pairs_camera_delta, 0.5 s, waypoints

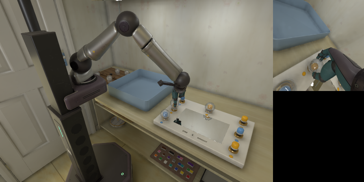R 237 68 899, 5 87 50, 22 -49 84, 48, tips 14 16 124, 23 78 125, 5 78 125, -10 43 56, -22 42 51. Base. Camera 606, -5 -87 -49

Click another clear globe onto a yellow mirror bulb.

position x=+1 y=+7 z=+5 rotation rx=-0.2 ry=-0.2 rz=-0.5 grip=-15 thumb thumb_x=+3 thumb_y=+32 thumb_z=-8 index index_x=-2 index_y=-16 index_z=-3 middle middle_x=+0 middle_y=-17 middle_z=-5 ring ring_x=+0 ring_y=+0 ring_z=+0 little little_x=+1 little_y=+0 little_z=+1 | base forward=+0 left=+0 turn_left=+0.0
